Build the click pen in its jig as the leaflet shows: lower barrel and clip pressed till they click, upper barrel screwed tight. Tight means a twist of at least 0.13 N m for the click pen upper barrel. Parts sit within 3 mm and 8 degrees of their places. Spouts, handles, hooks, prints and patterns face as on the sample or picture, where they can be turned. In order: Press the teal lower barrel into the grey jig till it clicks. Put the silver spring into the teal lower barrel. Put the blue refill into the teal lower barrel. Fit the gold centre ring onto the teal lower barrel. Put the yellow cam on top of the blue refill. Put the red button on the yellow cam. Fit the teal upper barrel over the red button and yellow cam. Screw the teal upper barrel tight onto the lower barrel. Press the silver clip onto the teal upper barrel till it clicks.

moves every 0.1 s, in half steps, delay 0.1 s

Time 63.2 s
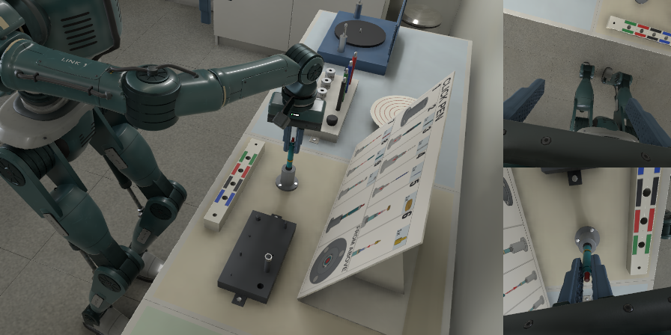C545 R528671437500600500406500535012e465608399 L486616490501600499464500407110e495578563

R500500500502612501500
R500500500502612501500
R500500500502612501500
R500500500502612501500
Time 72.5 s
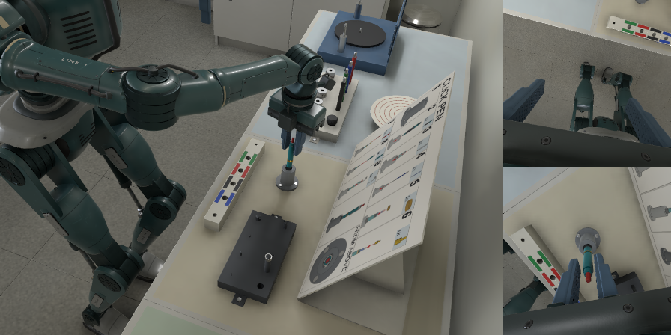C545 R528672437500600500584500445020e465608398 L486616490501600499464500407110e495578563

R500500500498388499500
R500500500499386497500
R500500500499386497500
R500500500501388498500
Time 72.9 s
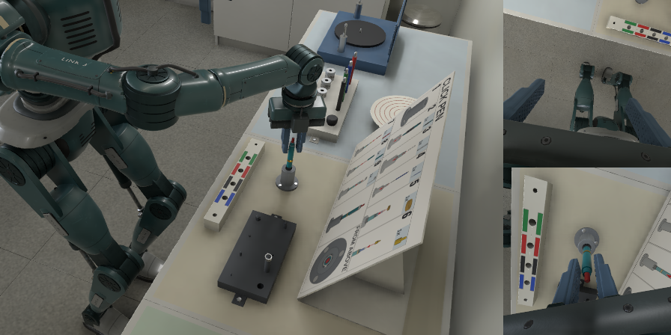C545 R528672437500600500598500521020e465608398 L486616490501600499464500407110e495578563

R500500500500388500500
R500500500498386499500
R500500500499386497500
R500500500501386498500
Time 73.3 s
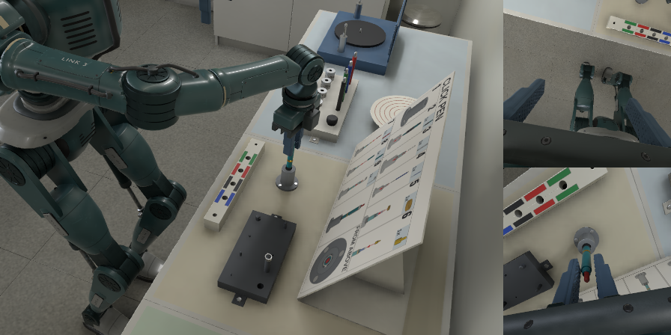C545 R528672437499600500552500585020e465608399 L486616490501600499464500407110e495578563

R500500500501388498500
R500500500499388497500
R500500500499386497500
R500500500501386498500
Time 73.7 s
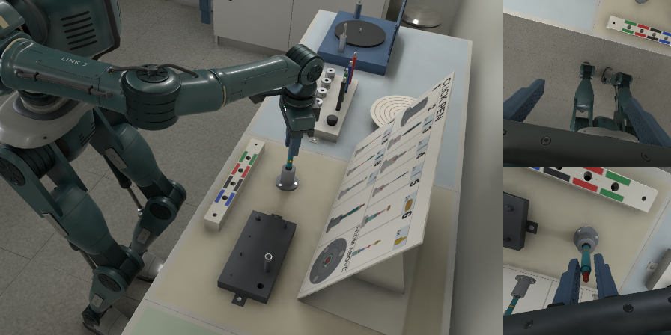C545 R528672437500600500484500599020e465608398 L486616490501600499464500407110e495578563

R500500500500388500500
R500500500499388497500
R500500500499386497500
R501500498501386498500
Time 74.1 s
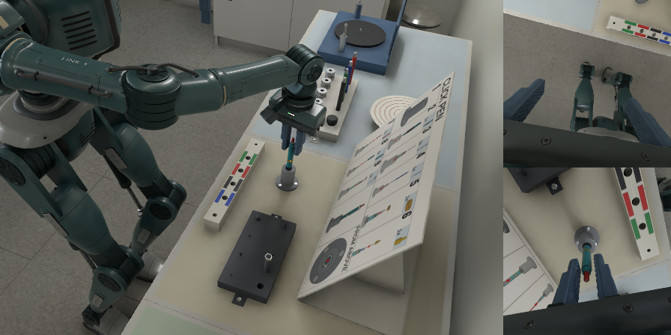C545 R528672437500600500412500547020e465608398 L486616490501600499464500407110e495578563

R500500500500388500500
R499500502498388499500
R499500502499388497500
R500500500501386498500
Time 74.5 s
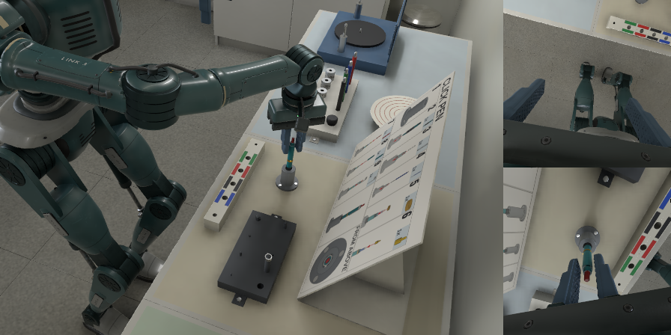C545 R528672437500600500405500468020e465608399 L486616490501600499464500407110e495578563

R501500498500386500500
R500500500498388499500
R500500500499386497500
R500500500501386498500
